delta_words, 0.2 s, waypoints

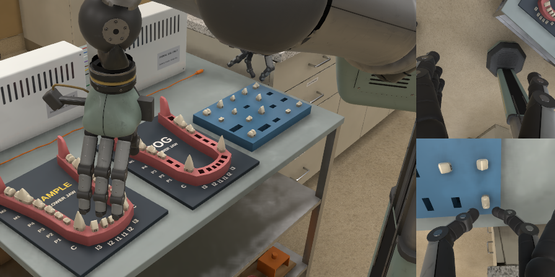R 207 802 1666, 0 100 0, -76 0 65, 19, tips 0 -19 145, 23 103 129, 0 17 147, -23 102 129. L -107 479 643, 0 100 0, 18 0 98, 126, tips 0 76 145, 23 -74 147, 0 -74 147, -23 -74 147. Base. Camera 882, 3 54 84, 100 -5 0

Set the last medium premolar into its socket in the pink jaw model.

R right 0 tipaway 0t500499500i500500500m500500500r500500501 L tipaway 0 B500500500
